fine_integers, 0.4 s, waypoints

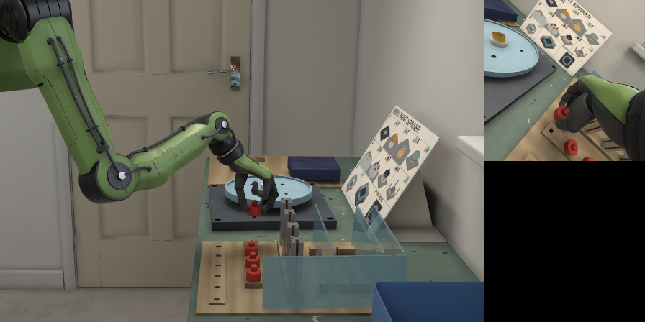R 511 -316 107, 0 0 -100, 86 -51 0, 25, tips 15 27 125, 24 67 125, 6 68 125, -10 43 57. Base. Camera -557 -1358 627, 68 69 -27, 71 -70 1
51150,-31644,10663,27297,15547,-9,2535,1483,2724,12461,2371,6734,12539,580,6784,12524,-1031,4278,5679,0,0,0

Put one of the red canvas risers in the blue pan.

58171,-28552,13026,26223,17303,-21,1058,1584,3725,12262,2290,6179,12399,581,6429,12427,-1031,4285,5567,0,0,-1
